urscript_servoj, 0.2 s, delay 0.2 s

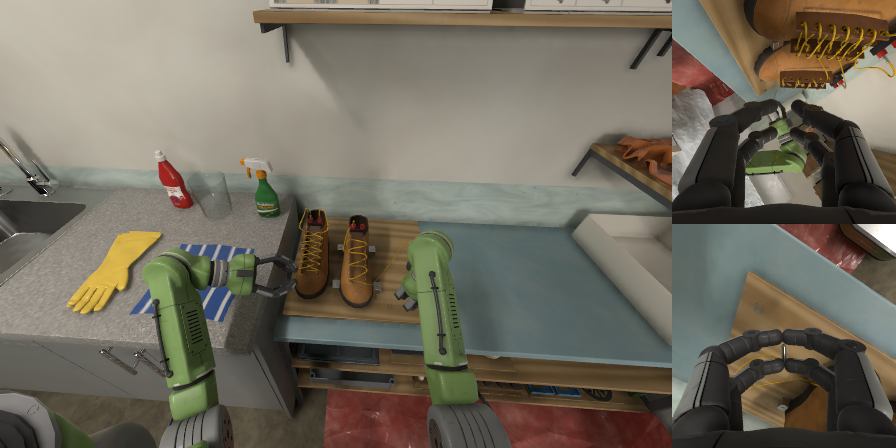R joints -4 -15 67 67 46 -140 -65, 520 -191 88, 18 -12 -98, -48 86 -19, 0, tips 18 -8 130, 18 5 130, -18 8 131, -18 -8 131. L joints 25 -6 35 98 121 -137 -134, 496 152 197, 35 -82 -45, 83 4 56, 14, tips 19 15 146, 18 -15 147, -18 -15 147, -18 15 146. Torso joints 668. Base. Camera 115 14 723, 74 4 -67, 6 -100 1
servoj([-0.0736, -0.2582, 1.1654, 1.1671, 0.8092, -2.4448, -1.1276]) # right
rq_move(255) # right
set_thumb([0.018, -0.008, 0.130]) # right
set_index([0.018, 0.005, 0.130]) # right
set_middle([-0.018, 0.008, 0.131]) # right
set_ring([-0.018, -0.008, 0.131]) # right
servoj([0.4393, -0.0996, 0.6091, 1.7037, 2.1109, -2.3943, -2.3427]) # left
rq_move(227) # left
set_thumb([0.019, 0.015, 0.146]) # left
set_index([0.018, -0.015, 0.147]) # left
set_middle([-0.018, -0.015, 0.147]) # left
set_ring([-0.018, 0.015, 0.146]) # left
set_torso([0.668])
set_base([0.000, 0.000, 0.0000])

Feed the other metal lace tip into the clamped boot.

servoj([-0.1963, -0.3044, 1.0801, 1.3504, 0.6776, -2.3470, -1.3853]) # right
set_thumb([0.018, -0.006, 0.129]) # right
set_index([0.018, 0.004, 0.129]) # right
set_middle([-0.018, 0.004, 0.129]) # right
set_ring([-0.018, -0.004, 0.129]) # right
servoj([0.4392, -0.0995, 0.6088, 1.7039, 2.1100, -2.3935, -2.3432]) # left
set_thumb([0.019, 0.014, 0.147]) # left
set_middle([-0.018, -0.015, 0.146]) # left
set_ring([-0.018, 0.014, 0.147]) # left
